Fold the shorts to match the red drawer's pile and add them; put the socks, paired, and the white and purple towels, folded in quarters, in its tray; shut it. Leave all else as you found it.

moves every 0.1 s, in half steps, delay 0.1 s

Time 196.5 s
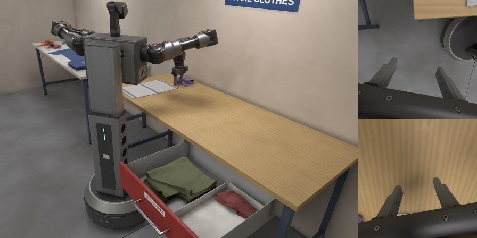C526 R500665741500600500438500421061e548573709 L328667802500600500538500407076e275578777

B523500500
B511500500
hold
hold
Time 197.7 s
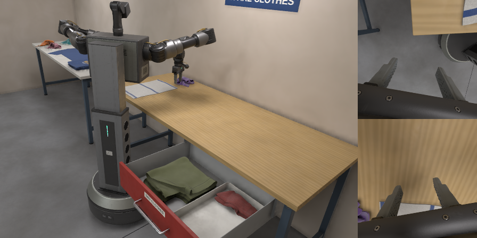C526 R499667758500600500453500412064e547573728 L338669804499600500539500408076e283578791

R476516564500470500500 L555514467
R475514562502470499500 L555512467e557498535
R475514562502470501503e463502547 L555512467499498498500e558498532
R476514564501470502500 L556512471
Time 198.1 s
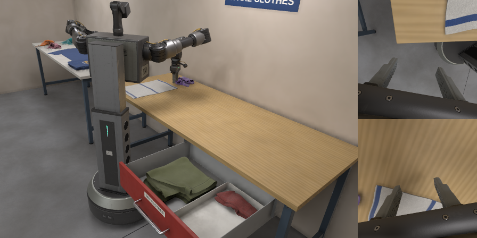C526 R494670772500600500473500404067e540575740 L350672797499600500540501408076e294578799

R476516564500468500500 L558512468
R476516564502468499500 L556514469
R476514564502468499500 L555514467498498501500
R476514564502470499500 L557514466
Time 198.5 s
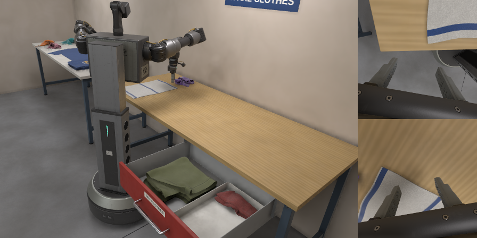C526 R489673785500600500496500400067e531576749 L362675791500600500541500409076e308579805

R476514564500470500504 L558512468500498500500
R476516564500470500500 L556512469e579508518
R476516564502470499500 L554512469499498498500e576506513
R476514564502470501500 L556512469
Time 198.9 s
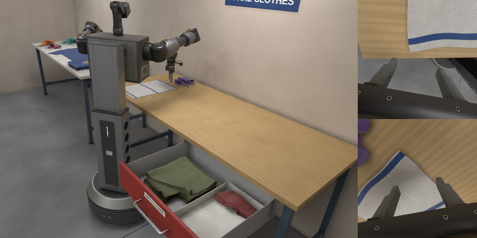C526 R484677799500600499518499402071e522579758 L373678784499600500542500409076e324582810

R476514564502468501500 L556512469500498500500
R476516564500468500500 L555514467500498500500
R476516564500470500503 L556514469
R476514564502470499500e434506532 L556514469
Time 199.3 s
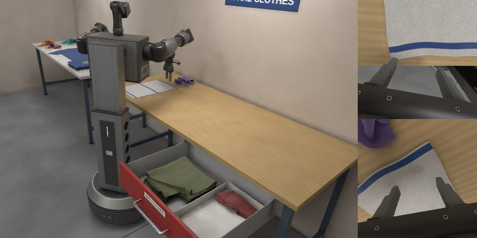C526 R478680814500600499542499409074e507582768 L387681777500600500543500410076e345585812

R475514562502470499500 L556512469500498500500
R476514564502470499500 L556512469
R477514560500472500500 L552512470500498500500
R485510539502482499500 L534508481
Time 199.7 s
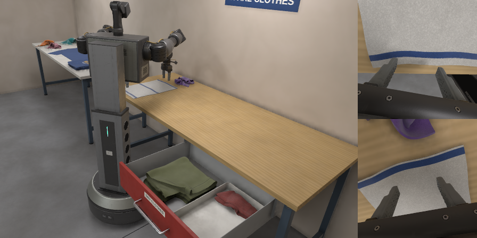C526 R474683825500600499559500419074e496584773 L397683771499600500544500410076e358587810

L513502493
L501498498499500498500
R499498498500500500500
L500500500
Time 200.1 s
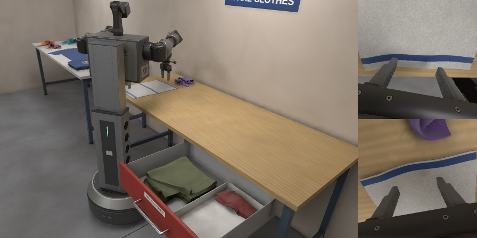C526 R472684829500600500563500422074e489587775 L400684769500600500545500411076e363589809

hold
hold
hold
R501500498
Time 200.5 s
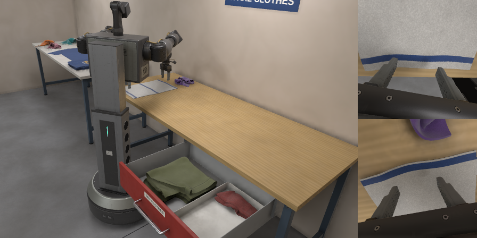C526 R472684829500600500563500422074e489587775 L400684769500600500545500411076e363589809

hold
L501500502
hold
hold
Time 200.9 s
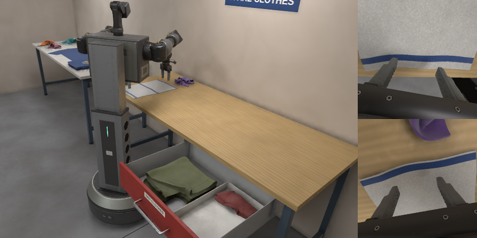C526 R473684829500600500563500422074e489587775 L400684769500600500545500411076e363589809

hold
R498524499 L499524502
R496548501e493548504 L497548505e501538502
R494556502e491558506 L495554505
R497544503e492544500 L498542507
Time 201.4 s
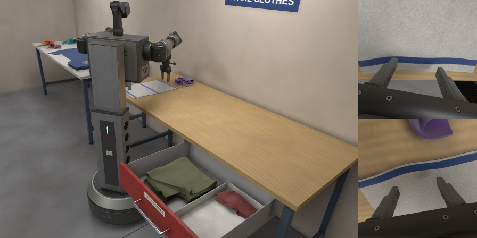C526 R472689828500600500563500423074e489591775 L399688770500600500545500411076e362593810

R498528501 L499530502
R499518498 L499520498
R499512498 L499514498
R500512500 L500510500
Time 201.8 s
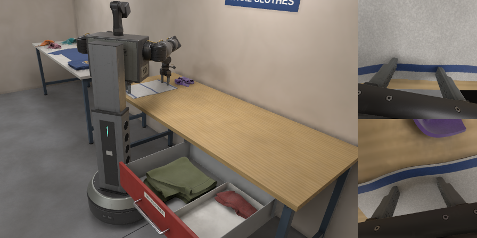C526 R472696829500600500563500422074e487598775 L399696771500600500545500410076e362599810

R500510500 L500510500500500500497
R500510500
R500512500 L500510500
hold
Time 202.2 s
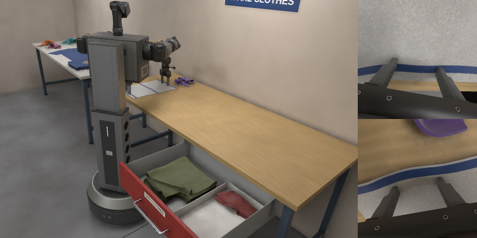C526 R472696829500600500563500422074e487599775 L399696770500600500545500410073e362599810

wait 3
R500510500500500500490 L498510501500500500492
R500510500500500500490
R500512500498500501490 L498510501501500502492
hold
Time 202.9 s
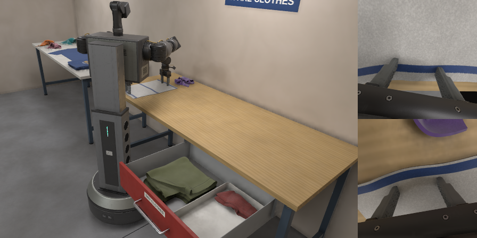C526 R472696829500600500563500422069e487599775 L399696770501600500545500410073e362599810

R500510500500500500503 L499510502
L499510502498500501500
R500512500498500501490 L499510502498500501490
R500510500498500501490 L499510502500500500490
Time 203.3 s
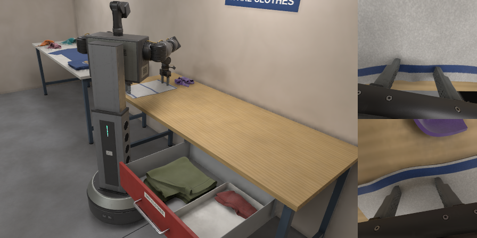C526 R472696829500600500563500422067e487599775 L399696770500600500544500410066e362599810

R500510500500500500490 L498510501500500500503
hold
R502510499498500501492 L498510501501500502492
L499510502501500502490
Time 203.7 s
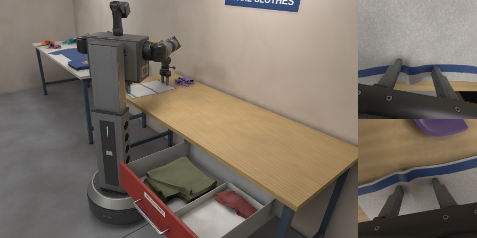C526 R471696829500600500563500422056e487599775 L399696770501600500544500410059e362600810

L499510502498500501490
R502512499500500500500 L499510502498498501490
hold
L498510501
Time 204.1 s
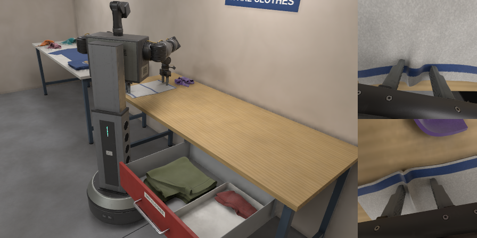C526 R472696829500600500563500422050e487599775 L399696770501600500545500411049e361600810

R502512499500500500492 L498510501501500502492
hold
hold
hold
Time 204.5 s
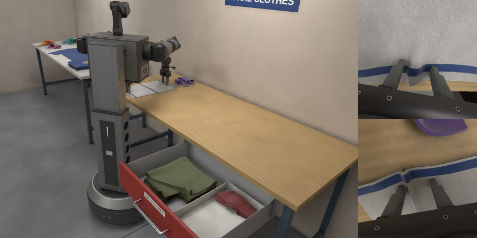C526 R472696829500600500563500422043e487599775 L399696770500600500545500410047e362599809

hold
hold
R501510502498500501492 L499510502500500500492
hold
hold
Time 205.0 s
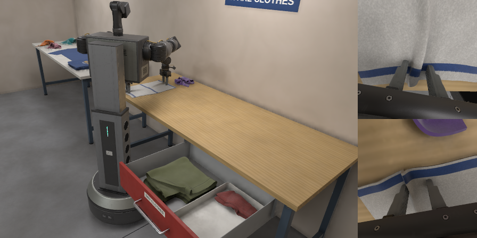C526 R472696829500600500563500422035e487599775 L399696770500600500544500410035e362600809

hold
R501512502500500500491 L499510502498500501490
L499510502498500501490
L498510501501500502503
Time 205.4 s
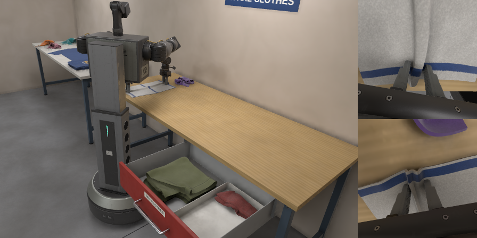C526 R472696829500600500563500422026e487599775 L399696770501600500544500410025e362600810

L498510501501500502500
R502512499500500500492 L498510501498500501490
L498510501498498501490
L498510501500498500490
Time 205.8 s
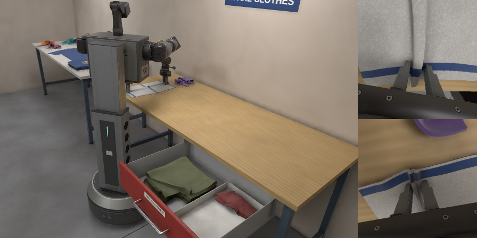C526 R472696829500600500563500423019e487599775 L399696770500600500544500410028e362600810

hold
R501512502500500500492 L499510502499500502491
hold
L499510502498500501496
